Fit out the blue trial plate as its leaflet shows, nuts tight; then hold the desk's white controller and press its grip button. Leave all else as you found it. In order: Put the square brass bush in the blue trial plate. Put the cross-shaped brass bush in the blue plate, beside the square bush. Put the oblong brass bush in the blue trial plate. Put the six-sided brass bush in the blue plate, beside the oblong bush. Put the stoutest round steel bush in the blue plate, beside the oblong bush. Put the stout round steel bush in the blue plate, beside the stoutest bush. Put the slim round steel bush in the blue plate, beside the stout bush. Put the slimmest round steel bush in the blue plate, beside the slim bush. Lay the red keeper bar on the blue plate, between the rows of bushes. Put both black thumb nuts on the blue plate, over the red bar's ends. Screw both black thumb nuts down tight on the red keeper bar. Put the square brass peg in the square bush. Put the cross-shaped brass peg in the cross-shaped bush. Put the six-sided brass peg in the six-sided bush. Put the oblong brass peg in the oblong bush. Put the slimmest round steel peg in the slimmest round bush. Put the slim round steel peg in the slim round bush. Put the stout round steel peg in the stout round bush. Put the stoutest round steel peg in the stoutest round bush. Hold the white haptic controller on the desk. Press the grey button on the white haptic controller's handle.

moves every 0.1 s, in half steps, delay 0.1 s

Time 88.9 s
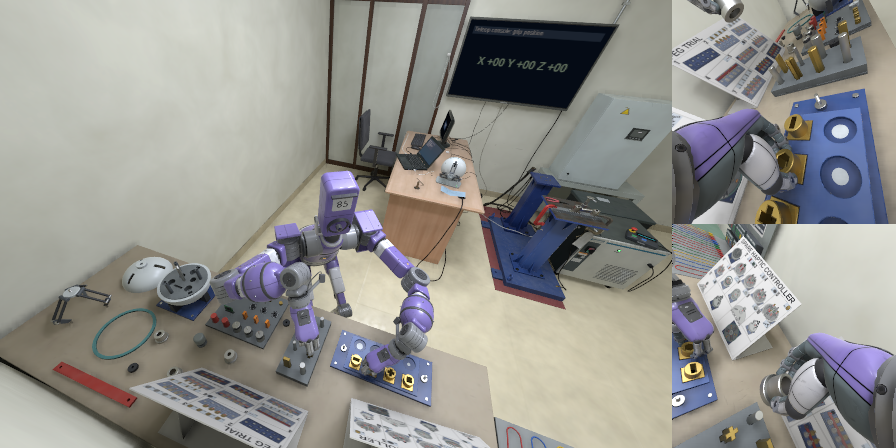C539 R488688340500600500533500405029t515525624i524569625m506569625r490543556e415675378 L545739342501600500595499532028t515475624i524432625m506432625r489457556e593704414

L500502500t501489498i499505499m500505499
L500502500500502500500t500499500i500500501m500501500
Lt500501500i500499500m500499500
L502500501t500501500i500498500m500498500
L502482501t500502500i500498500m500498500
L500458500t500499500i500501500m500501500
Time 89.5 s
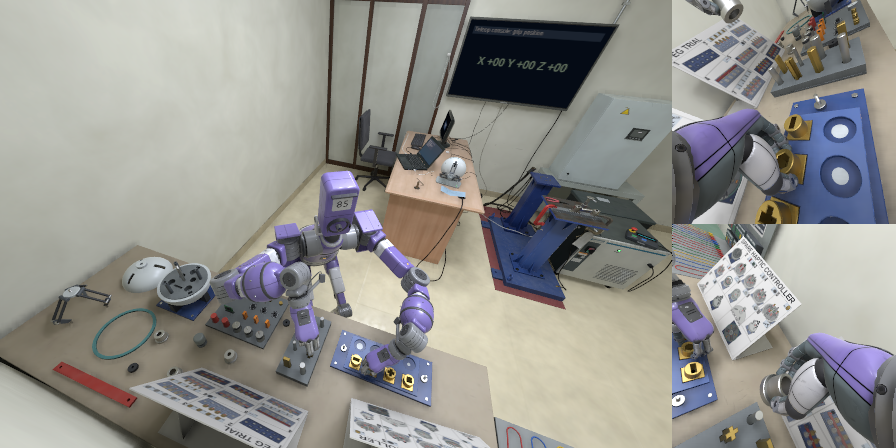C539 R488688340500600500533500405029t515525624i524569625m506569625r490543556e415675378 L546739342501600500595499531033t515477624i524430626m506430625r489457556e593703414

L502438501498498499500t500505500i500495500m500496500r500500501
R503500503 L505432504500494500500t500510500i500490499m500490500r500501505
R518510510497494503500 L514442511500484500500e521468515
R539524519496486505500 L522450518500472500500i499493500r501501505
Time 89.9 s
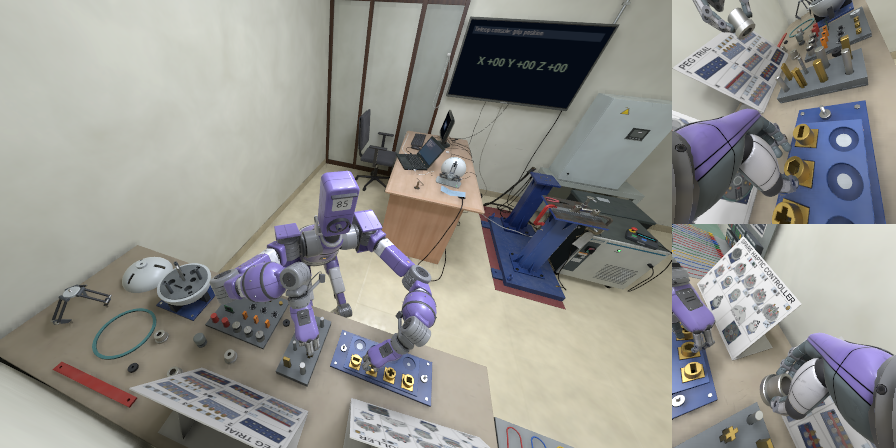C539 R489688341500600500533500406029t515525624i524569625m506569625r490543556e416675378 L546727342501600500594499534045t515483625i524423626m506423626r489458558e595697414

R563540531494478508500 L529460524500464500500i499498500r501501505
R577550538491474511500 L532466527500462500500r501501505
R586558543490472512500 L532468527499462502500r500501504
R593562548491470511500e564508473 L532468527499460502500
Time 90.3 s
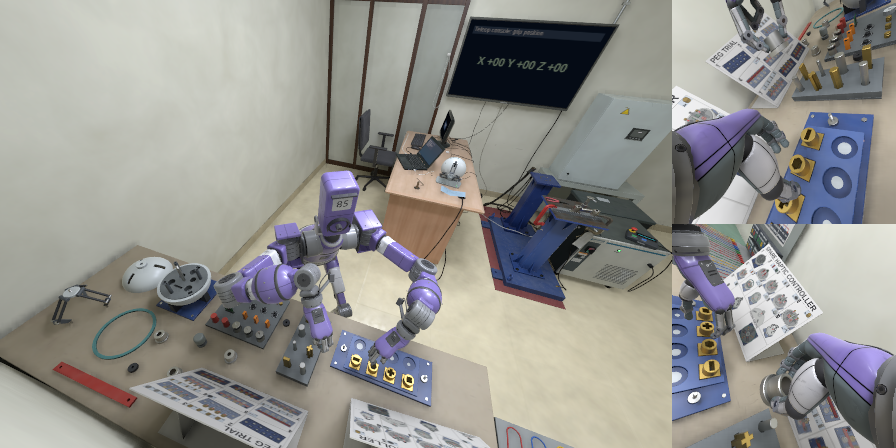C539 R502697347494600494547498412029t515525624i524569625m506569625r490543556e424677373 L552719347502600500583499556053t515487624i524419625m506419626r490459565e604694422

R590560548491470511500e569508474 L531468526502460501500
R589560546490468512500e576506477 L531468526502460501500
R591562547491468514500 L532466527500460500500
R591562547491470511500 L534468528500460500500
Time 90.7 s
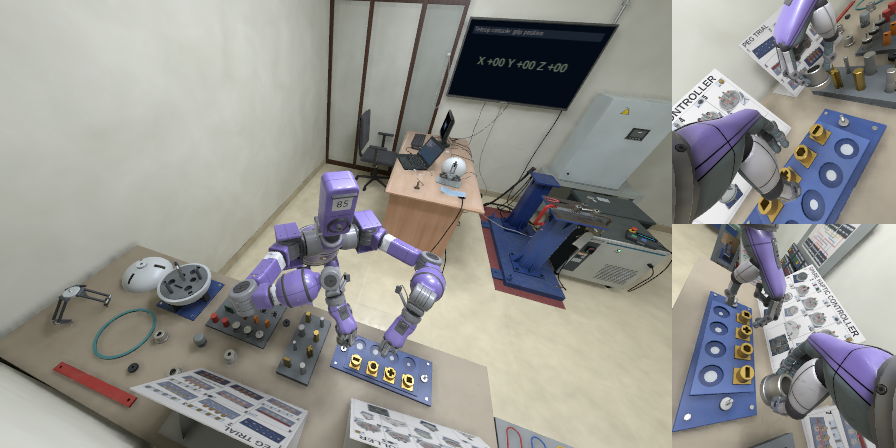C539 R520710356487598486565498424029t515525624i524569625m506569625r490543556e439679368 L558712352501600500564499577054t515488624i524419625m506419626r490460566e610691430

R579566542492474509500 L532466527500460500500
R561568533494478508500 L532468527500462500500e519476534
R536566519496486505500 L531468526500462500500e516474531
R515560510 L531468526502462501500e514478530
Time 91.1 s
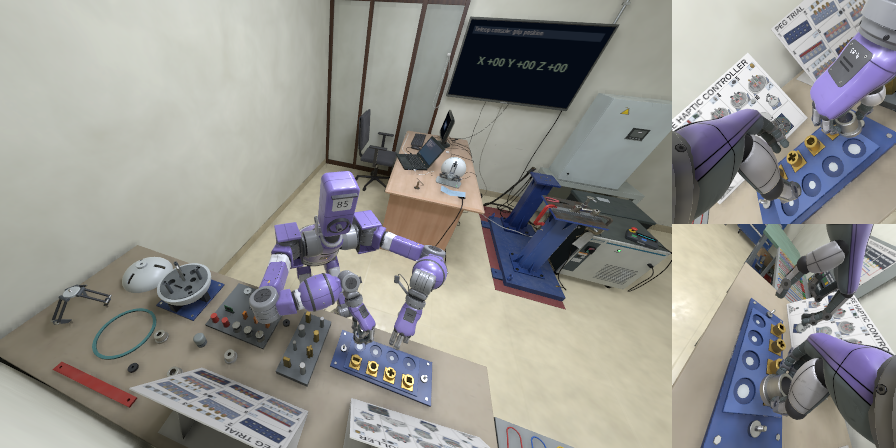C539 R535724363483596478578499437029t515525624i524569625m506569625r490543556e452685366 L565705358501600500540500592054t515488624i524419625m506419626r490460566e614686437

R503552503 L531468526500462500500e509478523
R500544500 L532468527500460500500
R498524499 L531468526500460500500
R500510500 L531468526500462500500
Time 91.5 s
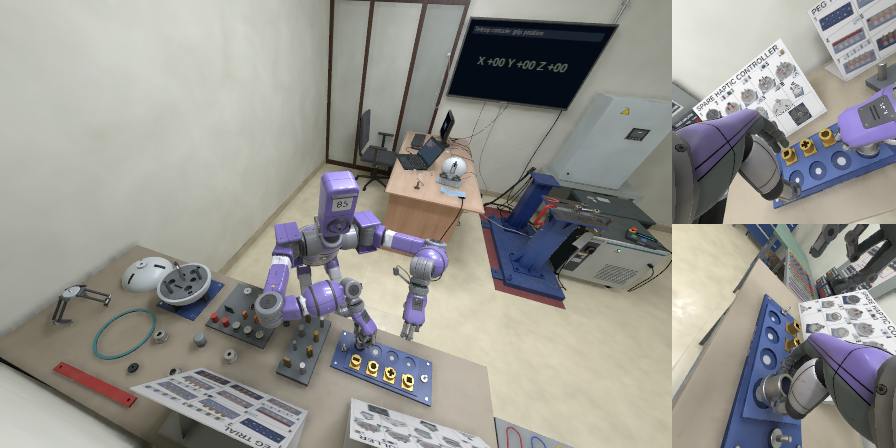C539 R536734364483596478578499438029t515525624i524569625m506569625r490543556e452690366 L572699363500600500512500599054t515488624i524419625m506419626r490460566e616682442

R500500500 L531468526500462500500
L532468527500460500500
L529468524500464500500
L528472523500466500500
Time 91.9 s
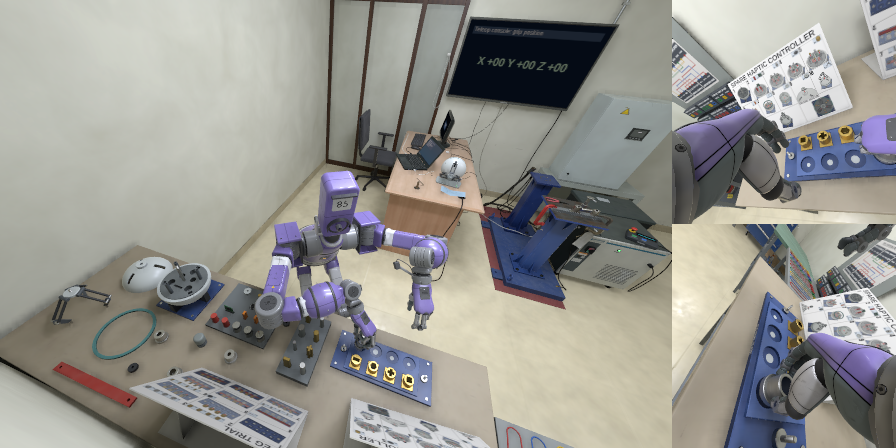C539 R536734364484596478578499438029t515525624i524569625m506569625r490543556e452690366 L578692369500600500485500599054t515488624i524419625m506419626r490460566e617679446

L522478518500474500500
L515484513503480500500
L508492506
hold
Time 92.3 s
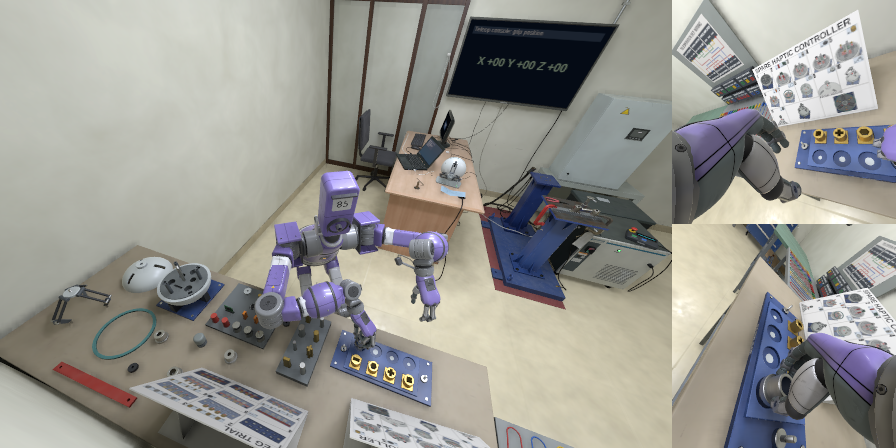C539 R536734364484596478578499438029t515525624i524569625m506569625r490543556e452690366 L582688372500600500468500595054t515488624i524419625m506419626r490460566e616676446

L500500500500500500500
hold
R500500500
R500506500
R498512499
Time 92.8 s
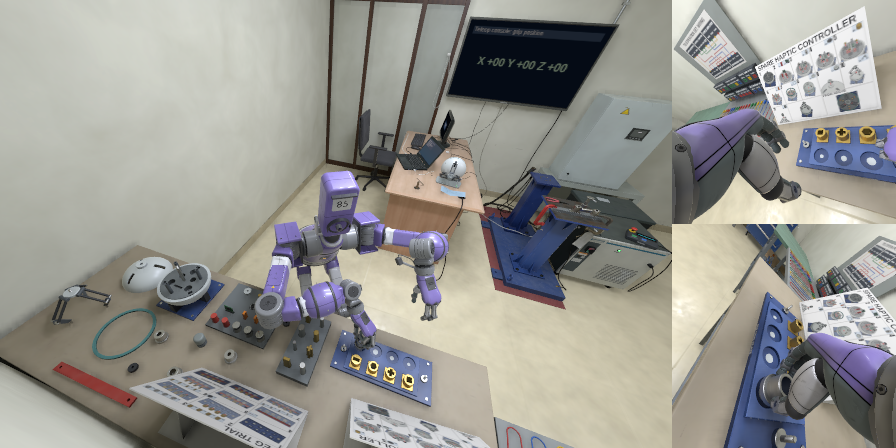C539 R536735364484596478578499438029t515525624i524569625m506569625r490543556e452690366 L582688372500600500467500595054t515488624i524419625m506419626r490460566e616676446

R498514499
R500514500
R500512500
R500512500
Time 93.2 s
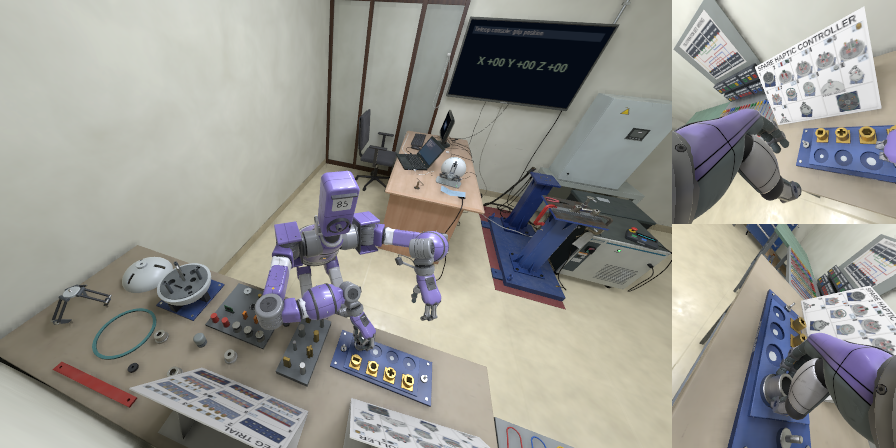C539 R535738364484596478578499438029t515525624i524569625m506569625r490543556e452692366 L582688372500600500468500595054t515488624i524419625m506419626r490460566e616676446

R500508500
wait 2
R500502500t501510498i500495499m499495499
R500502500500502500500t500499500i500499500m500499500
Ri500501500m500501500
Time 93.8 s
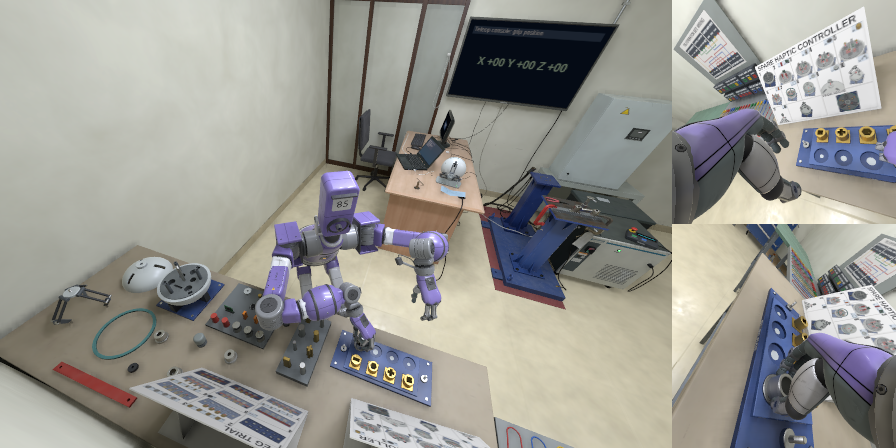C539 R536739364484596478578499438030t515524624i525569625m506569625r490543556e452693366 L582688372500600500468500595054t515488624i524419625m506419626r490460566e616676446

R500498500t500499500i500502500m501502500
R499482502t500499500i500503500m500502500e500482500
R500462500t500498500i500503500m500503500 Le501492506
R498444499t500494500i499506500m500506500r500498504
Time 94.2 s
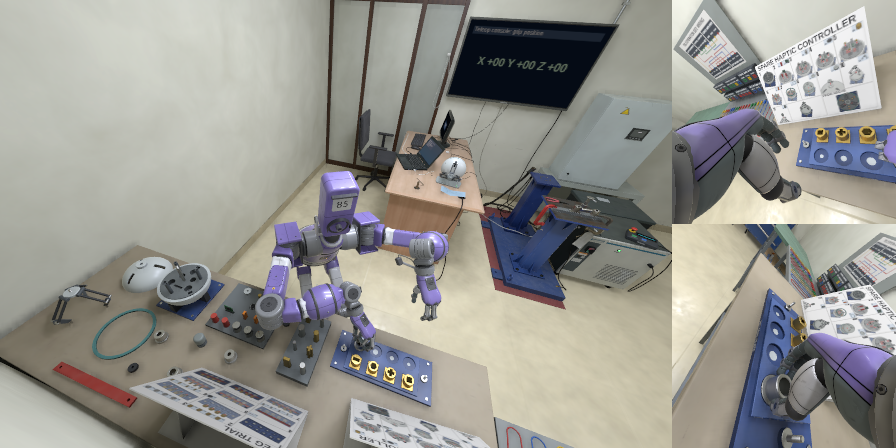C539 R535735364483596478578499437035t515522624i525572625m506572625r490543556e452690366 L582688372500600500468499595054t515488624i524419625m506419626r490460566e616676446

R493438496500502500500t500497500i499502500m500503500r500499505
R476438488503508497500t500493500i499506500m500507500r500499505
R459438477505514494500t500493500i500506500m500506500r500499506
R440436469506520492500
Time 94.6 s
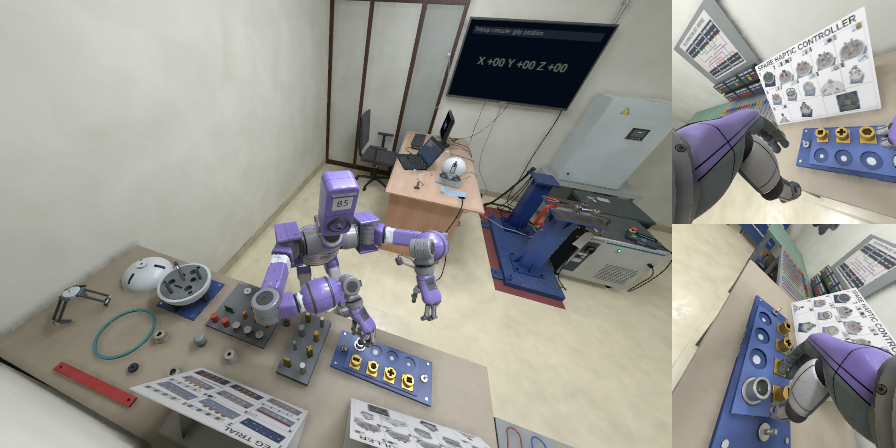C539 R531722361485597480574498433048t514516624i524578625m506579625r490541562e447684366 L583688372500600500468500595054t515488624i524419625m506419626r490460566e617675447

R428438464508524491500r500499504 L499500502
R421438458508526491500
R419438456509528489500e427480520
R421438458509528489500r500500501e432480522
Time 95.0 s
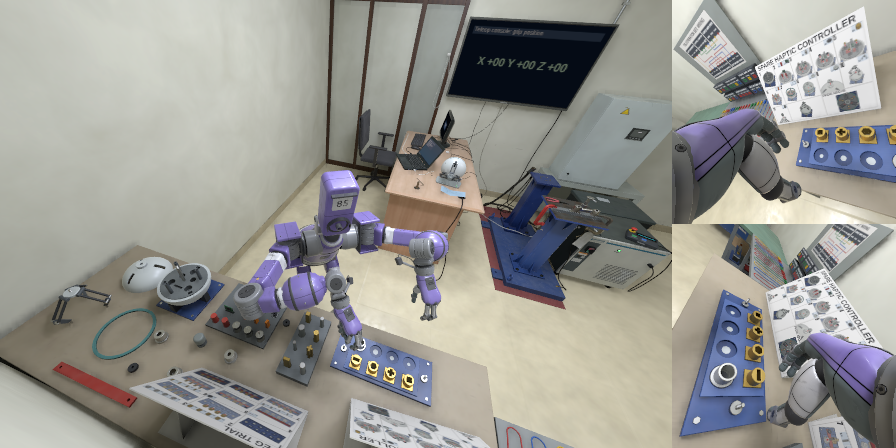C539 R516710354489599488561497421054t514512624i524581625m506581625r490540565e433680370 L582688372500600500468500595054t515488624i524419625m506419626r490460566e617676447

R421436458509528489500e434480526
R422438459508526491500
R421442460508526491500
R425442462508524491500
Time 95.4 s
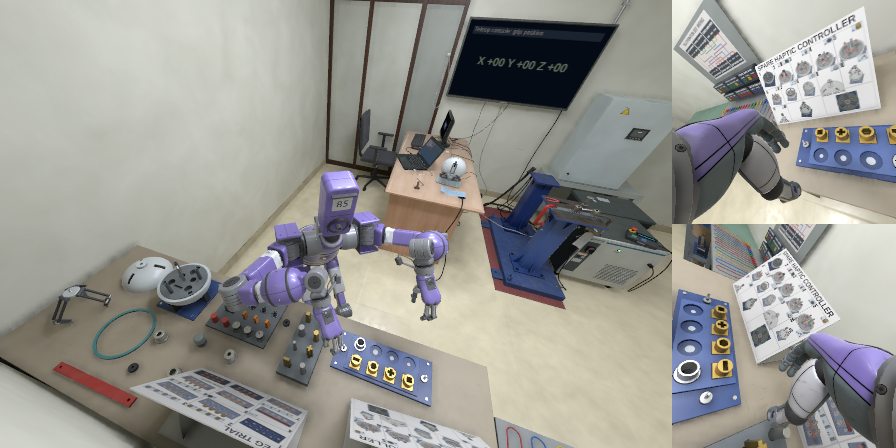C539 R500697346495600495545498411054t514512624i524581625m506581625r490540566e421677375 L582688372500600500468500595054t515488624i524419625m506419626r490460566e617676447

R433448465506522492500
R449460473505516494500
R464472481504512495500
R482486490501508498500
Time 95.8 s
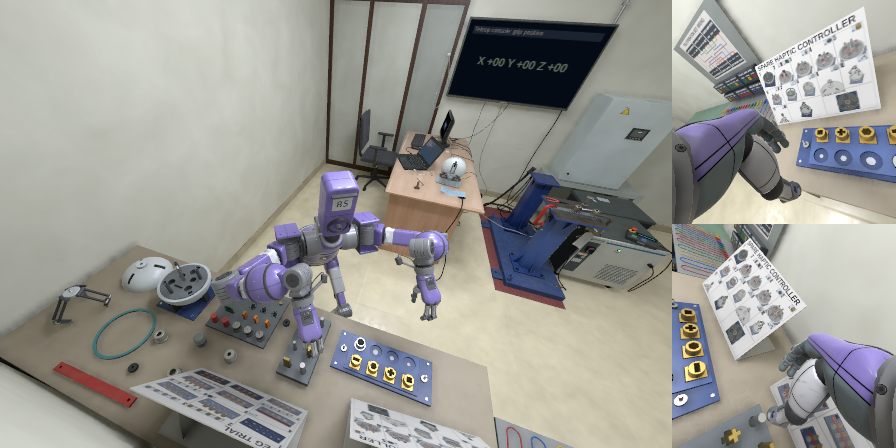C539 R489689340500600500534500406054t514512624i524581625m506581625r490540566e415676378 L582688372500600500468500595054t515488624i524419625m506419626r490460566e617676447

hold
R500500500
hold
B499499499
B495496494
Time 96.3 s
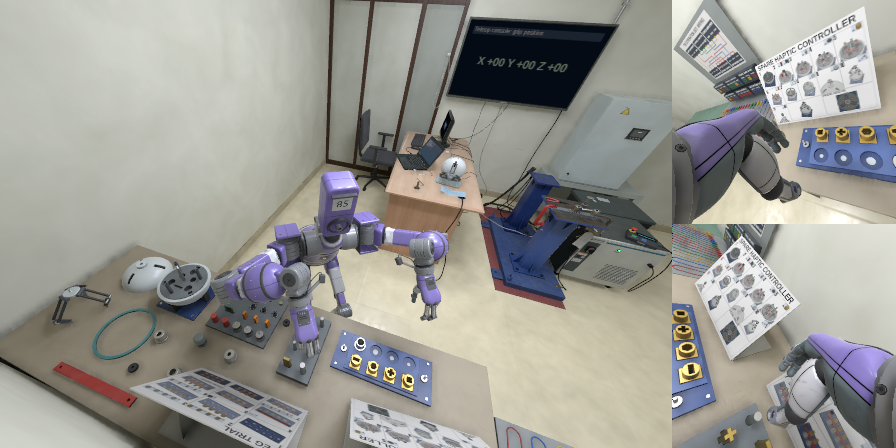C539 R488688340500600500532500405054t514512624i524581625m506581625r490540566e415676378 L582688372500600500468500595054t515488624i524419625m506419626r490460566e616676447

B487490483
B477482471
L495496503498500499500 B467475459
B461471452
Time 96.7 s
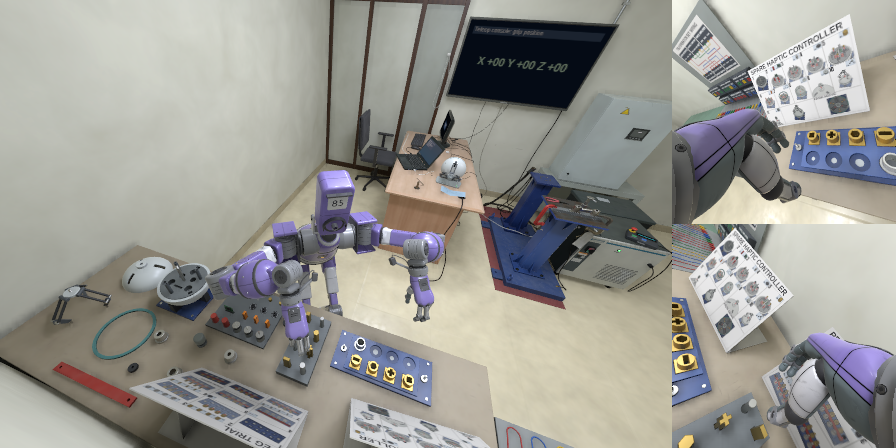C539 R474688345499600500527500404054t515512624i524581625m506581625r490540566e399676390 L570688371499600501473499596054t515488624i524419625m506419626r490460566e605676444

B457469447
B455467445
B456468446
L500500500 B460471451
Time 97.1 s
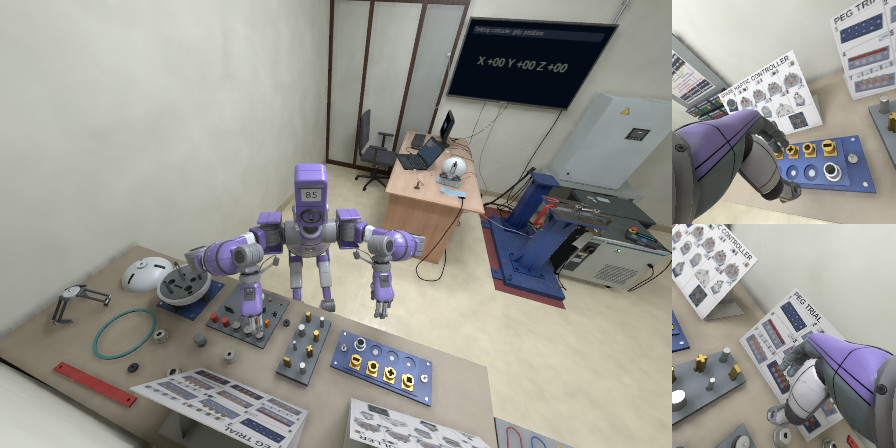C539 R435688362500600500512500401054t515512624i524581625m506581625r490540566e368676418 L534688374500600500488500599054t515488624i524419625m506419626r490460566e580676440

R501500498 B467476458
B475481468
B485488481
B494495492
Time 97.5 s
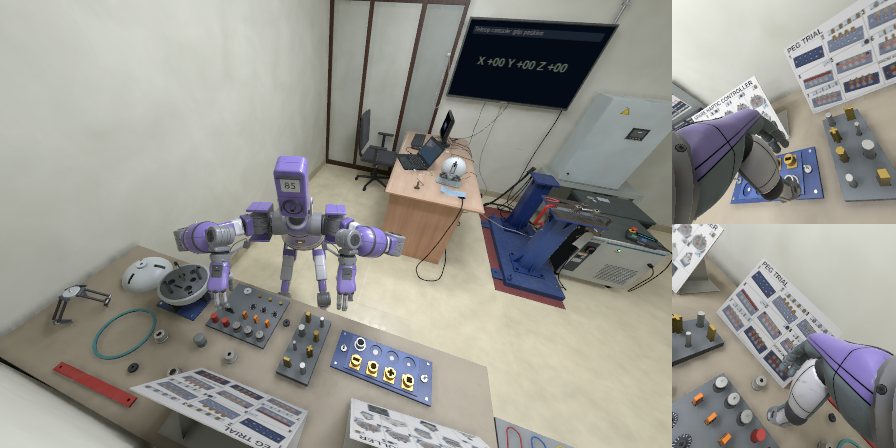C539 R409688379500600500501500400054t514512624i524581625m506581625r490540566e351676439 L509688380500600500499500600054t515488624i524419625m506419626r490460566e564676440

B502496495
B506492492
B509485485
B510478479
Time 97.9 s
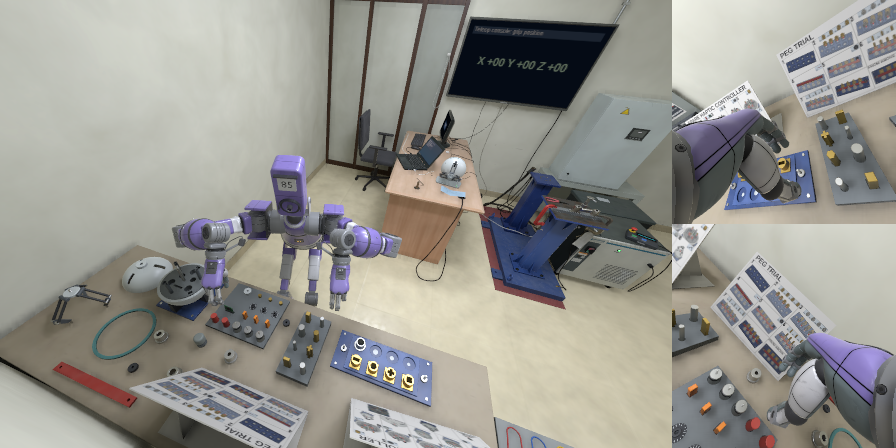C539 R405688379499600500499500400054t515512624i524581625m506581625r490540566e347676439 L504688378499600500501500600054t515488624i524419625m506419626r490460566e560676436

B512473475
B515468471
B517465467
B518463464
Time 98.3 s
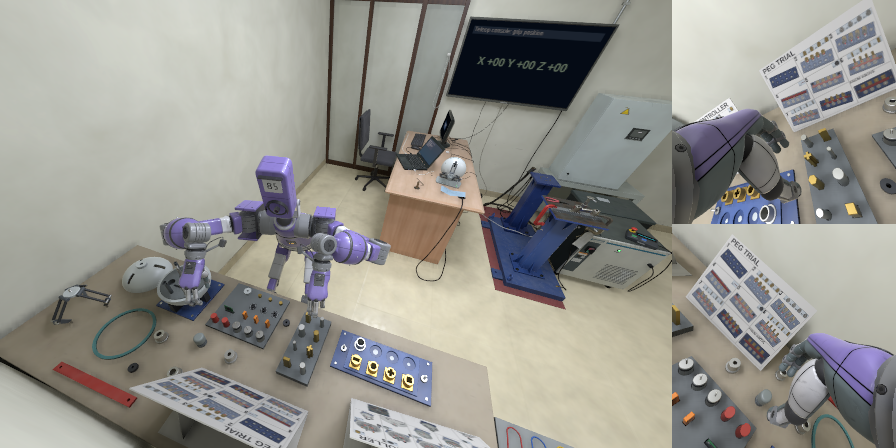C539 R383688378500600500491500400054t515512624i524581625m506581625r490540566e329676443 L483688370500600500508500600054t515488624i524419625m506419626r490460566e541676422

B518461463
B518461463
B518462464
B518464465
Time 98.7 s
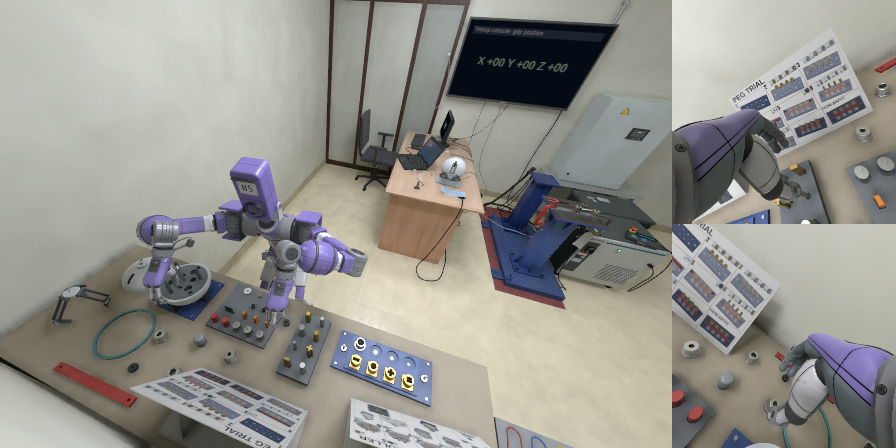C539 R353688379500600500481500402054t515512624i524581625m506581625r490540566e306676450 L451688360500600500519500598054t515488624i524419625m506419626r490460566e515676407

B517466467
B514470471
B513473475
B510478480
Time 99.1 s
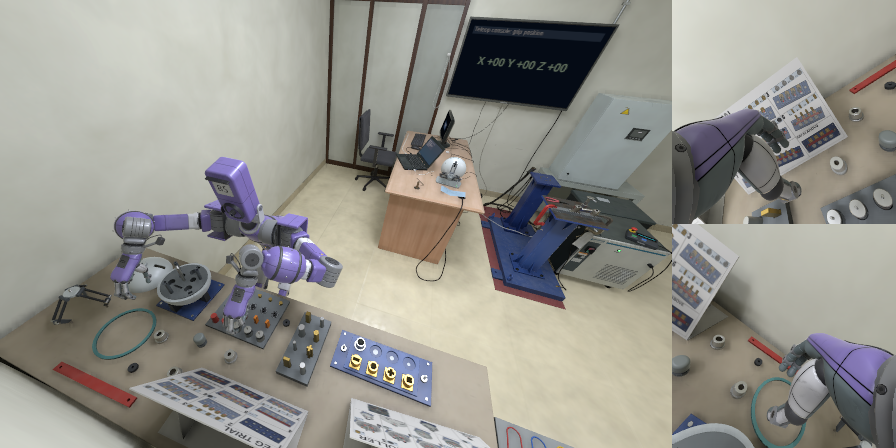C539 R327688383500600500472500404054t515512624i524581625m506581625r490540566e288676457 L423688355500600500528500596054t515488624i524419625m506419626r490460566e492676396

B508484485
B505490490
hold
hold
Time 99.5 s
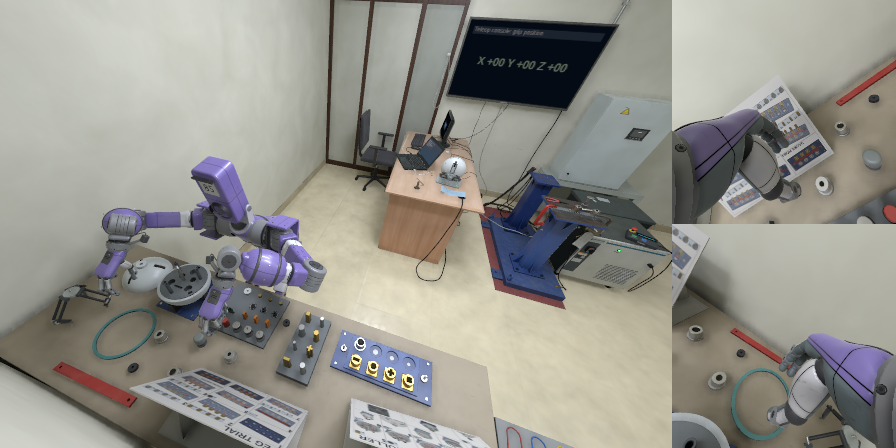C539 R316688385500600500468500405054t515512624i524581625m506581625r490540566e282676460 L411688354500600500531500595054t515488624i524419625m506419626r490460566e484676393

hold
hold
hold
hold
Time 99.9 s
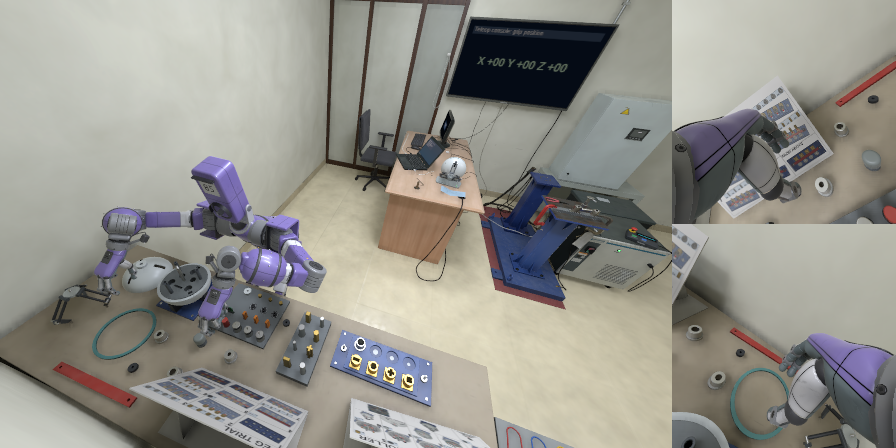C539 R317688385500600500468500405054t515512624i524581625m506581625r490540566e282676460 L412688354500600500531500595054t515488624i524419625m506419626r490460566e484676393

hold
L498502499
R504506495500492500500 L484512492
R509514492500484500500 L464524483
R514522486500476500500 L442538473
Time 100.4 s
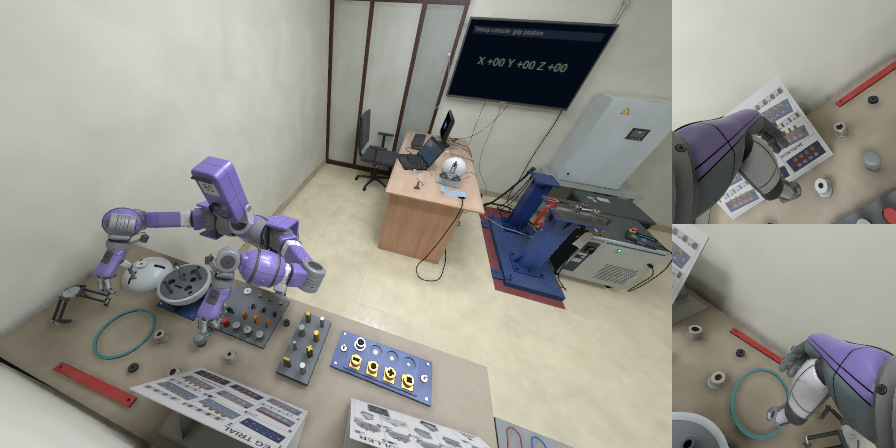C539 R317689385500600500472500404054t515512624i524581625m506581625r490540566e282677460 L410690353500600500531500595054t515488624i524419625m506419626r490460566e482676391

R518526484500470500500 L427546466
R521528481500464500500 L418552461
R522530479500462500500 L414558460
R524532478500462500500 L412558458
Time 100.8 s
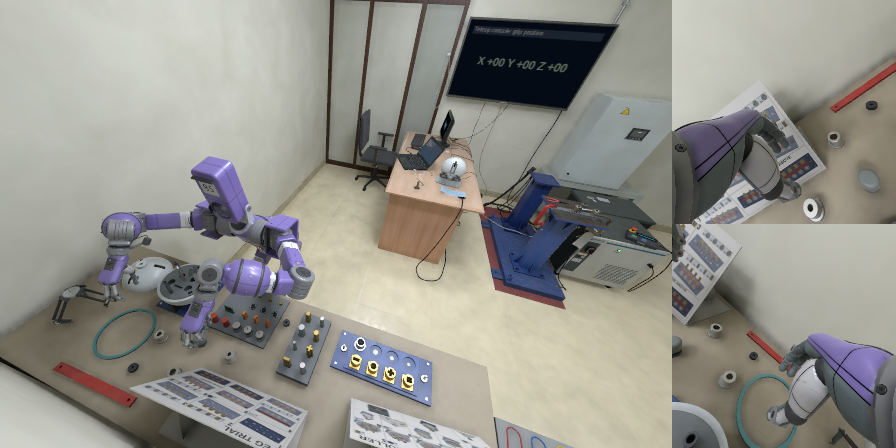C539 R321694381499600500494500400054t515512624i524581625m506581625r490540566e282681458 L395699346500600501531499595054t515488624i524419625m506419626r490460566e469680385

R525532479498462499500 L412558458e425516477
R525532479498462499500 L410560459e420518480
R522530479500462500500 L415560461e422522485
R522530479500462500500 L433566468e442524491
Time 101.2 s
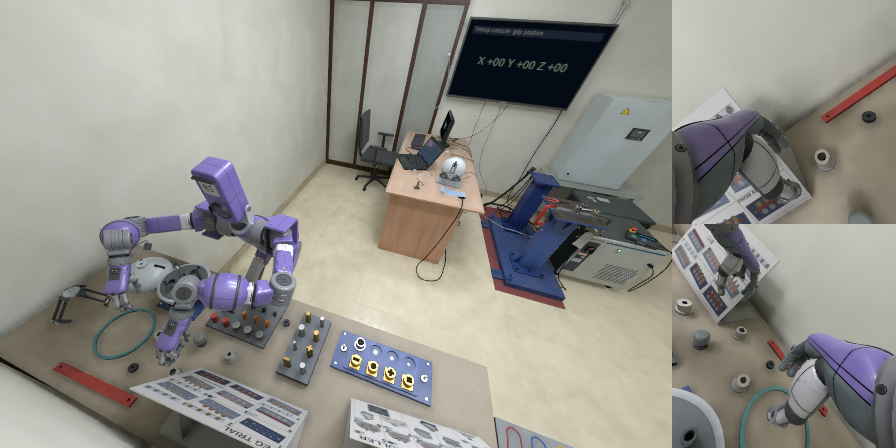C539 R326700377499600500520500402054t515512624i524581625m506581625r490540566e282685455 L377711337500600501531499595054t515488624i524419625m506419626r490460566e453683381

R522532479501462498500 L454572477e461530494
R524530481500462497500 L478562489
R524532481500462500500e511516478 L493550496
R524530481500462500500e512512479 L500524497
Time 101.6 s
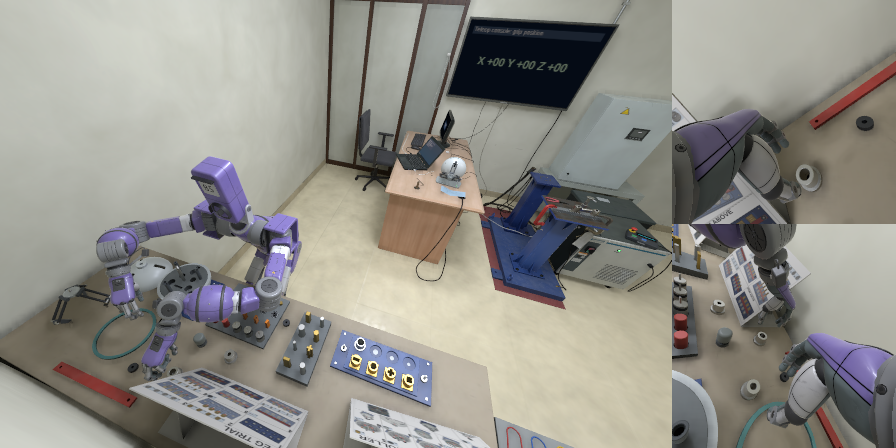C539 R331707373500600500546500411054t515512624i524581625m506581625r490540566e284689451 L368724334500600500531500595054t515488624i524419625m506419626r490460566e448689380

R524532478500462500500
R524532478498462499500
R522536479500462500500
R518546484500468500500
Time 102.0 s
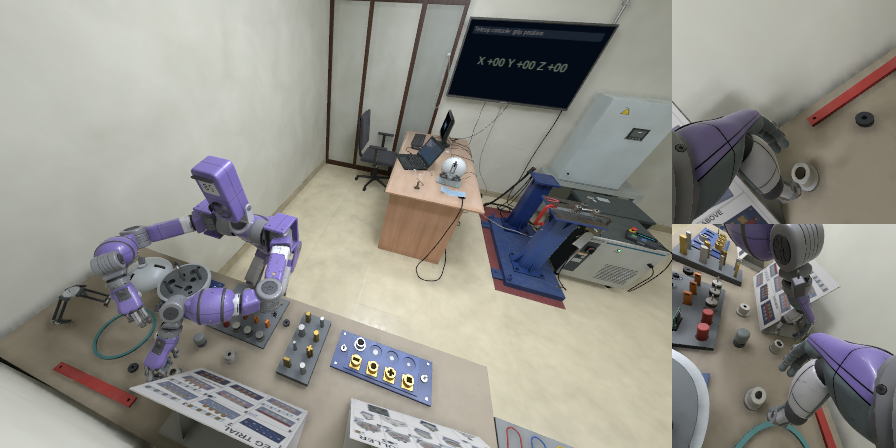C539 R336713368500600500568500427054t515512624i524581625m506581625r490540566e288693445 L368727333500600500531500595054t515488624i524419625m506419626r490460566e448689380

R515560489500476500500
R508558494500488500500
R503548497
R500526500
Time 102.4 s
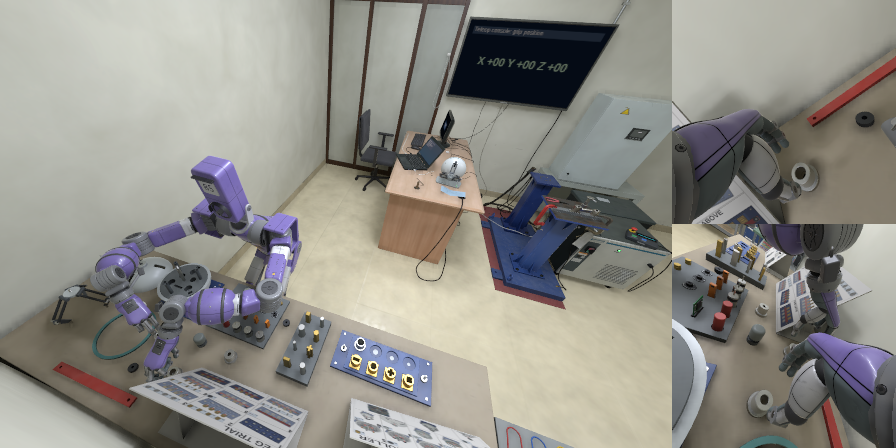C539 R338724366500600500578500438054t515512624i524581625m506581625r490540566e290698443 L368727333500600500531500595054t515488624i524419625m506419626r490460566e448689380

hold
hold
R498518499t500503500i500497500m500497500 L500520500t500497500i500503500m500503500
R498540499t501506500r500500499 L500540500t500495500
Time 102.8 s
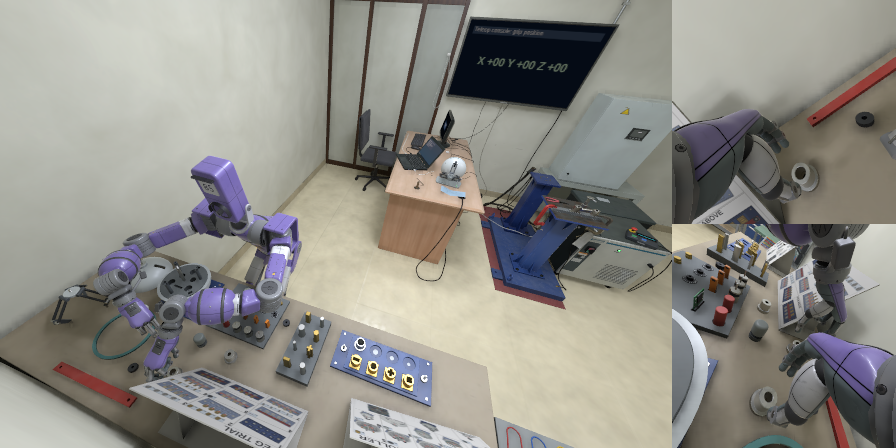C539 R338727366500600500578500438054t515512624i524581625m506581625r490540566e289700444 L368727333500600500531500595054t515487624i524419625m506419626r490460566e448690380

R498554499t500503500i500498500m500498500r500499500e495518509 L500554500t500498500i500502500
R498552499t501506500i500497500m500497499r500500499 L500554500500502500500t500494499i500503499m500503499
R498548499t500499500i500499500m500499500r500500501 L500550500t500501500i501500500m501500500
R498542499 L500542500t500501500i500499500m500499500
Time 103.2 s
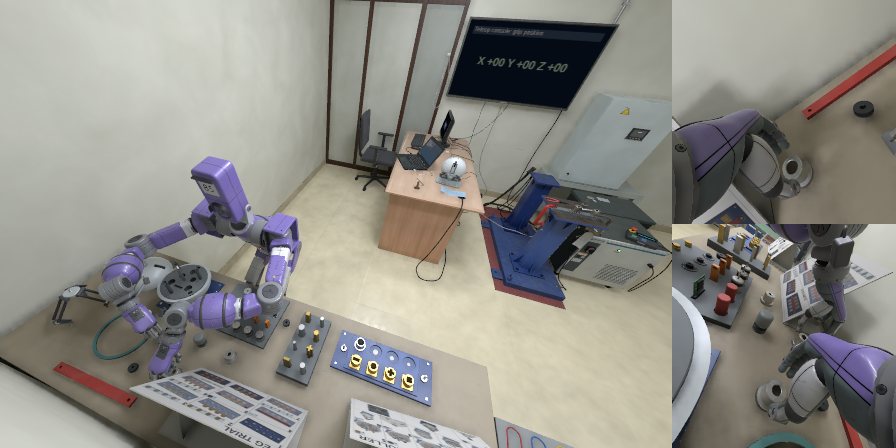C539 R338738366500600500578500438045t515518624i524577625m506577625r490540566e289704445 L368738333500600500532500595044t515482624i524423625m506423625r490460566e449696380

R500526500i500501500m500501500 L500526500
R500510500m500501500 L500510500
hold
Rt500503500i500497500m500497500 Lt500497500i500503500m500503500
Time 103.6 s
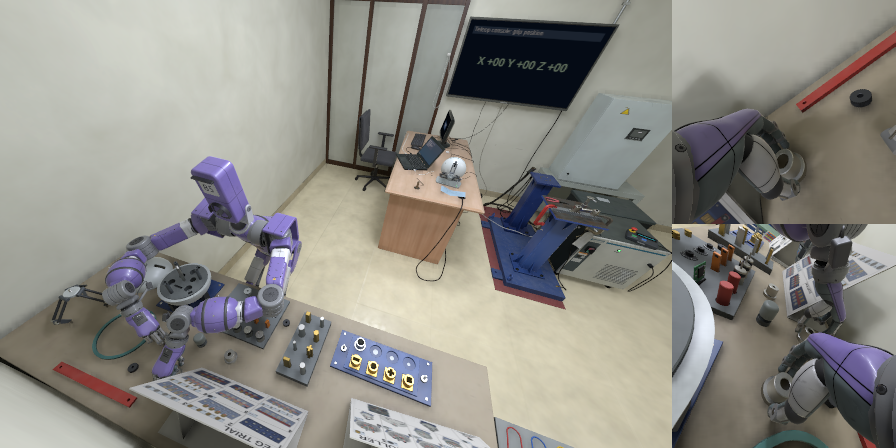C539 R338742366500600500578500438048t515515624i524578625m506578625r490540567e289705445 L368742333500600500532500595048t515484624i524421625m506421625r490460566e449698380

Rt500508500i500491500m500491500 Lt500492500i500508500m500509500
Rt500512500i500488500m500488500 Lt500488500i500512500m500512500
Rt500511500i500489500m500489500 Lt500489500i500512500m500511500
Rt500505500i499500500m500498500 Lt500496499i500502500m500502499
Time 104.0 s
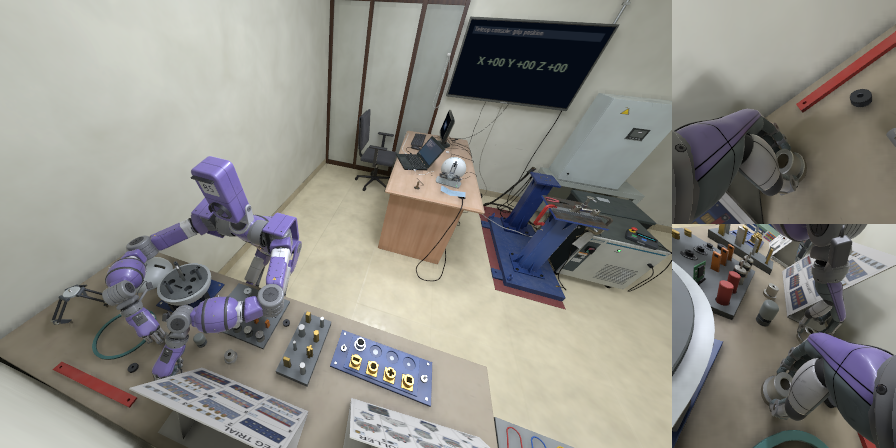C539 R338742366500600500578500438031t515523624i524569626m506569626r490540567e289705445 L368742333500600500532500595031t515476625i524431626m506431626r490460566e449698380

Rt501505499i499497499m500498499r500500499 Lt501489497i499503499m500504498r500500498
Rt501513496i499493498m500495497r500500497 Lt502480494i499507497m500507496r500500497
Rt502519494i499489497m500491496 Lt502480494i499509497m500509496
Rr500500497 Lt502480494i499511497m500511496r500500497
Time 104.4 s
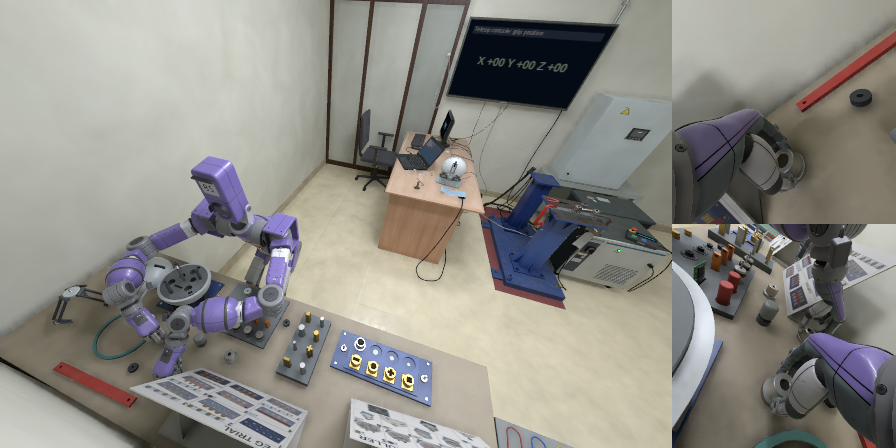C539 R338742366500600500578500438029t515525624i524569625m506568625r490540564e289705445 L368742333500600500532500595029t515474624i524431625m506431625r490460563e449698380

Rt502520495i498488497m499489497r500500497 Lr500500497
hold
Rt501520495r500500497 Lm500510497r500500497
Rr500501497
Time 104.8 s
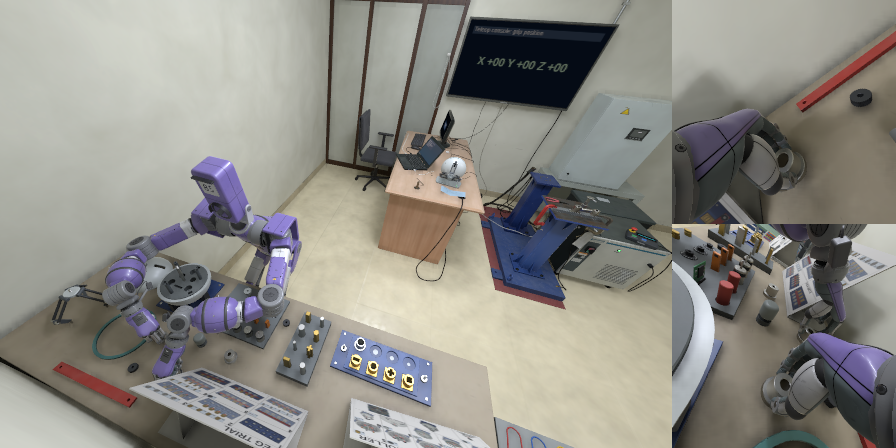C539 R338742366500600500578500438028t515524624i523568625m505567625r490540561e289705445 L368742333500600500532500595028t515474624i524431625m506431625r490460560e449698380

R499496502 L500496500
R500478500r500501497 L500476500r500499498
R500454500 L500454500
R499432502497504500500 L505434504500500500500e501464498
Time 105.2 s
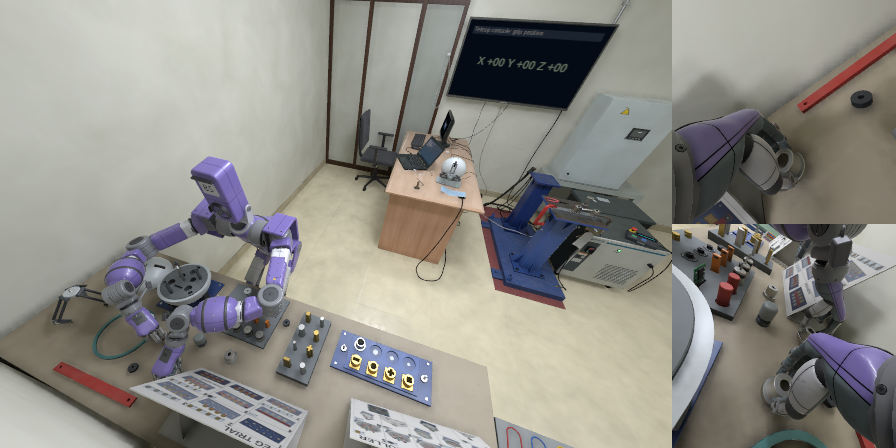C539 R338738366500600500578500438028t515524624i523568625m505567625r490542557e289704445 L368737333500600500532500595028t515474624i524431625m506431625r490459558e449696380

R495428506500510500500i499489497r500501498 L515430510r500499498e508460499
R489434514500520500500 L534426518e532462503
R481442520500532500500 L555424528e553464508
R477450525500538500500 L572424536
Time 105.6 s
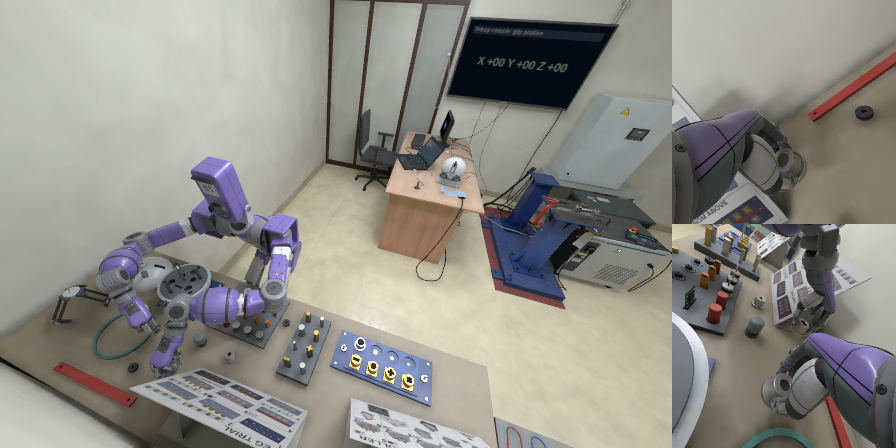C539 R335725368500600500569500427028t515524624i524568625m505567625r490543556e286698448 L375723337500600500532500595028t515474624i524431625m506431625r490458556e455688381

R475450524500540500500 L576422540
R475452524500540500500 L581422541
R477450525500540500500 L581424541
R477450525500540500500 L581422541
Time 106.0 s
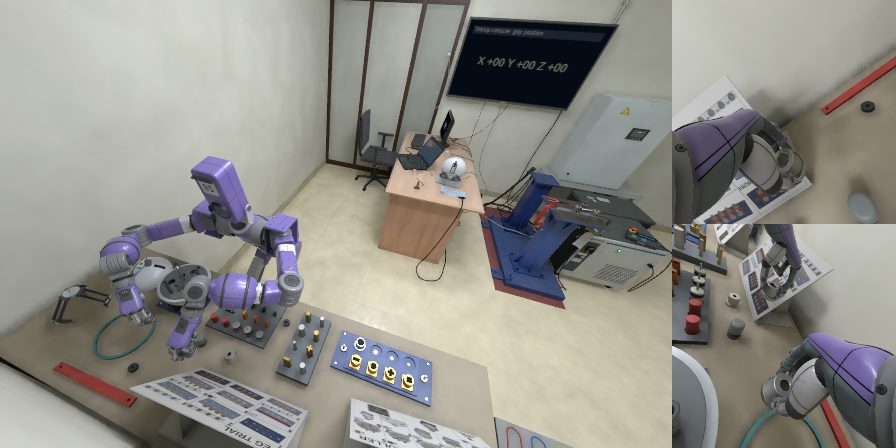C539 R330714374500600500542500409028t515524624i524568625m505567625r490543556e283692454 L393706346500600500532500595028t515474624i524431625m506431625r490458556e469683385

R477450525500540500500 L581422541
R477452525500540500500e492468519 L575428538e554470529
R475452524502540501500e493466518 L570434535e550470531
R475450524502540501500 L555448528
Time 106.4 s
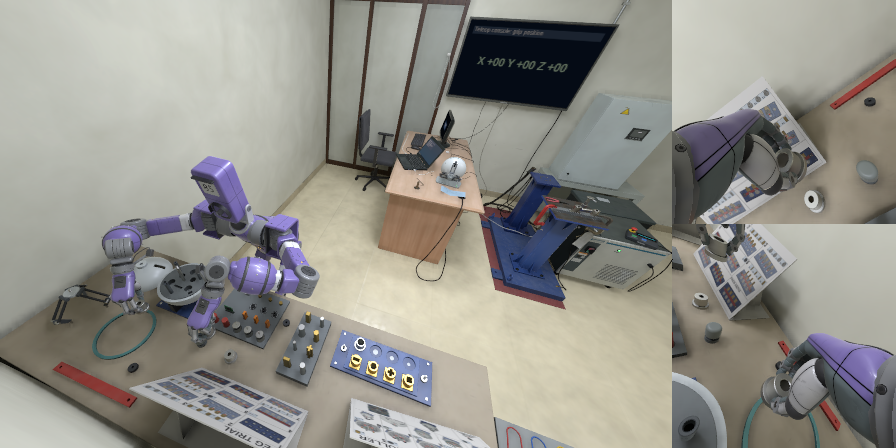C539 R325705378500600500518500402028t515524624i524568625m505567625r490543556e281686458 L406693352500600500532500595028t515474624i524431625m506431625r490458556e481677391

R475450524500540500500 L539462519
R475450524500542500500 L519480511
R475452524500540500500
R478454523500538500500
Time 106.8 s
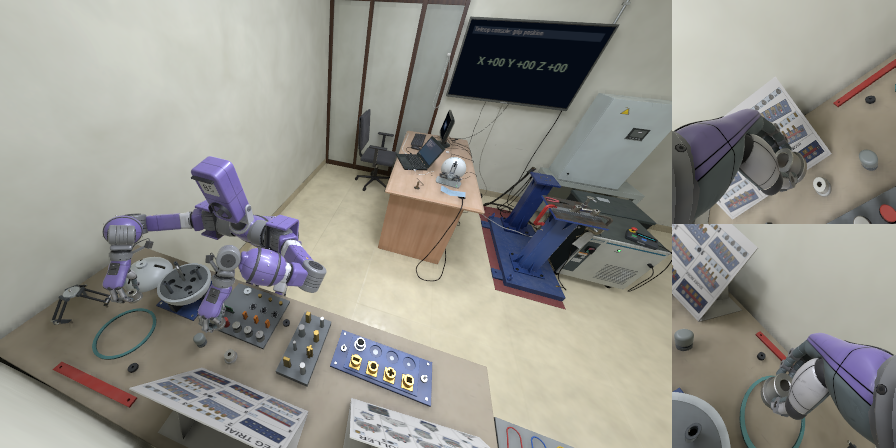C539 R320695383500600500490500401028t515524624i524568625m505567625r490543556e281681460 L411688355500600500532500595028t515474624i524431625m506431625r490458556e484675393

R479458522500536500500
R485464518502528501500
R490474512502518501500
R495488506500510500500
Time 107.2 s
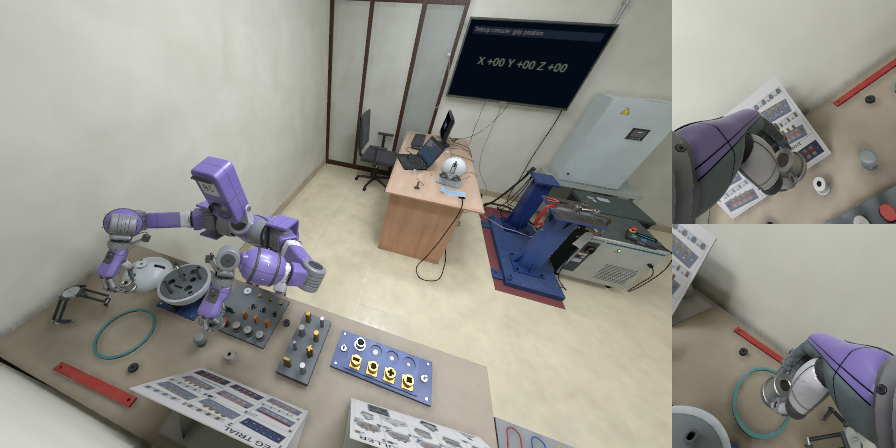C539 R317688387500600500470500405028t515524624i524568625m505567625r490543556e282677460 L411688355500600500532500595028t515474624i524431625m506431625r490458556e484675393

hold
R500498500
R500498500
hold
B500502501
B500504502
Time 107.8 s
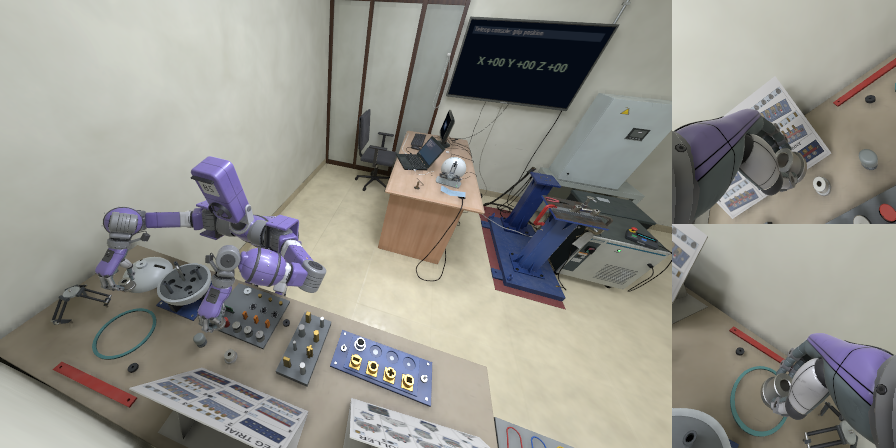C539 R317688387500600500468500405028t515524624i524568625m505567625r490543556e282677460 L411688355500600500532500595028t515474624i524431625m506431625r490458556e484675393

L503498500 B500507504
B500509506
B500512508
B500515509
